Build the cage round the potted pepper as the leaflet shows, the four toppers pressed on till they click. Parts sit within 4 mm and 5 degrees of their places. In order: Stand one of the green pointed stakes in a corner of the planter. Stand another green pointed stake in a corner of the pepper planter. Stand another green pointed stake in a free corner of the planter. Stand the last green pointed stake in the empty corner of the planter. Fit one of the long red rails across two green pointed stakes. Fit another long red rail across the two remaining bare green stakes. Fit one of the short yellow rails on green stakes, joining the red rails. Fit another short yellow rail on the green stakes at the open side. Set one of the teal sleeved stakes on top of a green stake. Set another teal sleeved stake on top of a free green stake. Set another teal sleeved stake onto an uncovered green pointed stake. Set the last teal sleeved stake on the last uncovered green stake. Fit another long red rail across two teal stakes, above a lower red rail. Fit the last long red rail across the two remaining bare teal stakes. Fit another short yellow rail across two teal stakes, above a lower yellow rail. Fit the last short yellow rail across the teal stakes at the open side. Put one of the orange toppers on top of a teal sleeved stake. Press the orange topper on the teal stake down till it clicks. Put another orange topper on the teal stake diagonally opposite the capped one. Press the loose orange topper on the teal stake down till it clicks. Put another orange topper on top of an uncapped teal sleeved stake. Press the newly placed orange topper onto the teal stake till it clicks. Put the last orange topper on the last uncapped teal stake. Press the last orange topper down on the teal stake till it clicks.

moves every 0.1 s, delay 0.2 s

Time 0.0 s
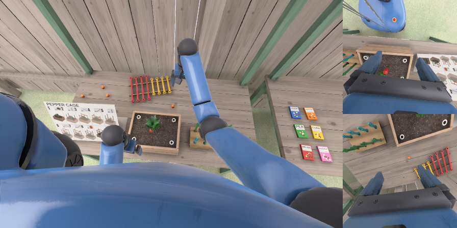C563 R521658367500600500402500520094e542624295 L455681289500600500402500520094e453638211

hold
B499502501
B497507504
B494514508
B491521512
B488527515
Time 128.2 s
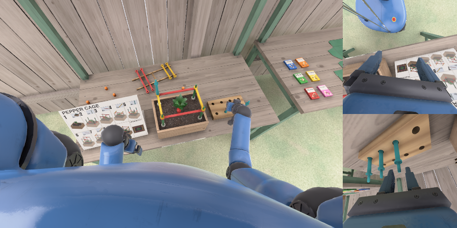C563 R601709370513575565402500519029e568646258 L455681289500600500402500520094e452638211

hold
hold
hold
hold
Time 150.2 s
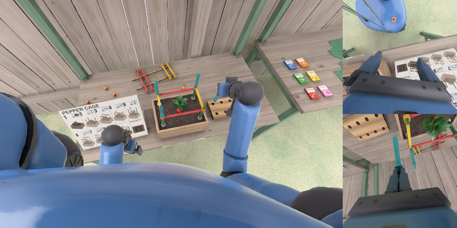C563 R559636351493574567401500490007e561648254 L455681289500600500402500520094e452638211

R484521495500495500500
R492524497
R498521499
R500512500
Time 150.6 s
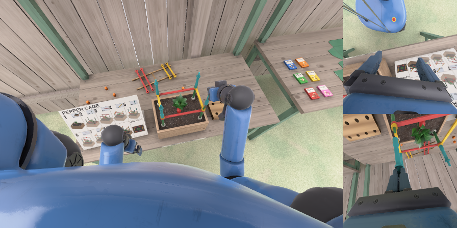C563 R549641348487575565402500480007e559648250 L455681289500600500402500520094e453638211

R500504500
hold
hold
R500501500
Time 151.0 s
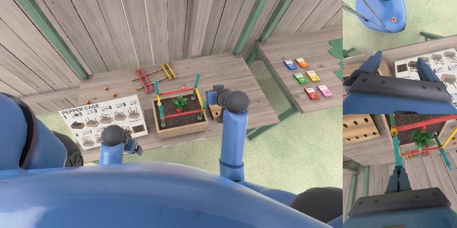C563 R549645348487574565402500480007e559649245 L455681289500600500402500520094e452638211

R500503500
R500507500
R500511500
R500512500
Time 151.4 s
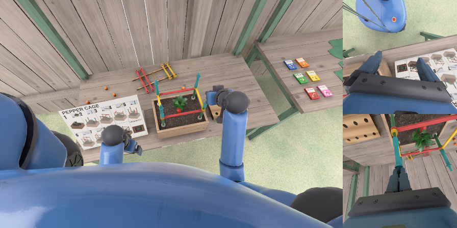C563 R549646348487574565402500480007e559649245 L455681289500600500402500520094e452638211

R500512500
R500509500
R500506500
R500503500
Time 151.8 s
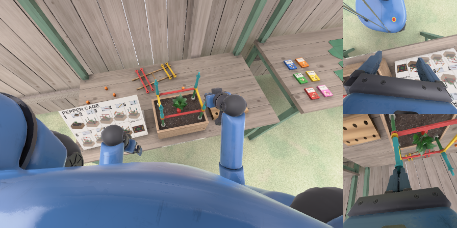C563 R549652348487574565402500480007e559649242 L455681289500600500402500520094e453638211

hold
hold
R500500499500500500516
hold
R500500500
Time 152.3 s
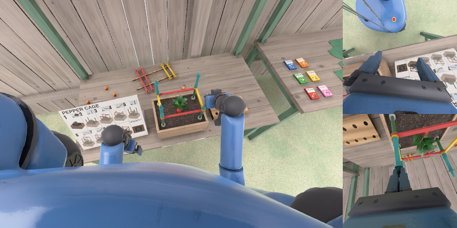C563 R549653348487574565402500480007e559649241 L455681289500600500402500520094e453638211

hold
hold
hold
hold
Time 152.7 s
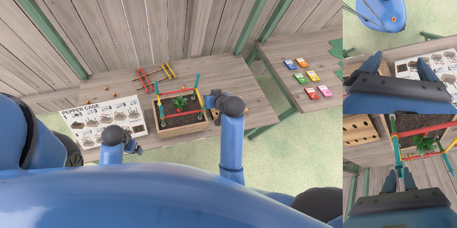C563 R549653348487574565402500480023e559649241 L455681289500600500402500520094e453638211

hold
hold
R500488500
R500477499
R500474498500501500500
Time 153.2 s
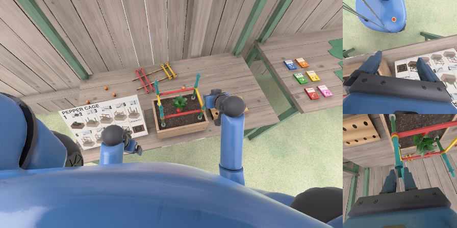C563 R549653348487575565402500480023e559649241 L455681289500600500402500520094e453638211

R501477495
R502488488499503500500
R503501480497506500500
R504511471497508500500
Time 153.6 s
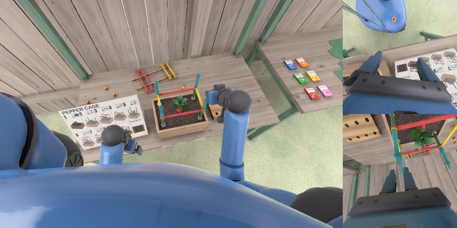C563 R550642346488574566402500482023e559649246 L455681289500600500402500520094e453638211

R505515468497509499500
R504514473497507499500
R502510481498505500500
R501506491
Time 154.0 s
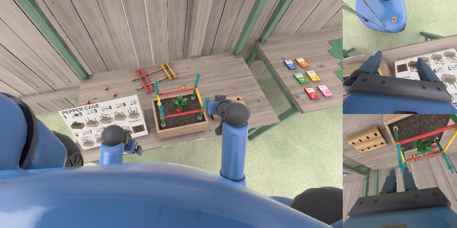C563 R551647334496577563400500494023e560650235 L455681289500600500402500520094e453638211

hold
hold
R500500500
hold
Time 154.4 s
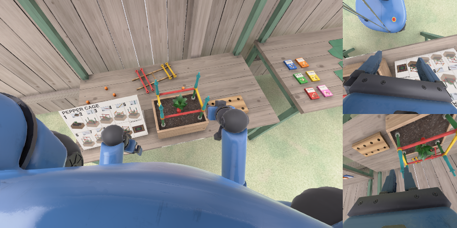C563 R552649330498578562400500497023e560650229 L455681289500600500402500520094e453638211

hold
hold
R499500500
hold
hold
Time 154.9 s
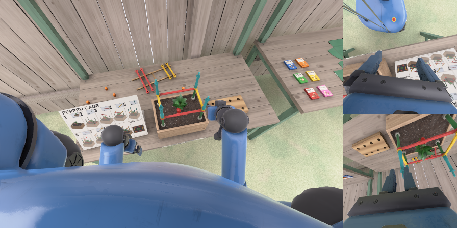C563 R552649330498578562400500497023e560650229 L455681289500600500402500520094e453638211

hold
B500500501
B501500505
B502500512
R500500500 B504500520
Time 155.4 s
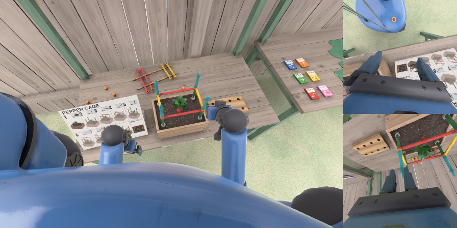C563 R551649330498578562400500497023e560650229 L455681289500600500402500520094e452638211

B505501527
B506501533
B506500538
B507500544
